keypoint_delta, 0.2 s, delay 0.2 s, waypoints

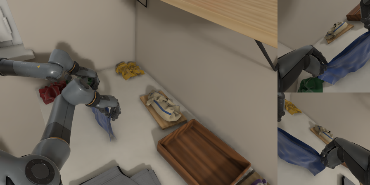R -110 603 571, 3 100 2, 86 -4 51, 0, tips 17 44 121, 24 57 124, 6 56 124, -13 52 121. L -220 604 748, 3 100 1, -86 4 -51, 0, tips 17 -43 121, 24 -57 124, 6 -57 123, -13 -54 121. Camera 740, 2 64 77, 100 -3 0

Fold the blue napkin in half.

R528474504495500496502500501t502514494i499489496m500496499r500500500 L527473505495501497502501502t501489495i499508497m500502499r500499500
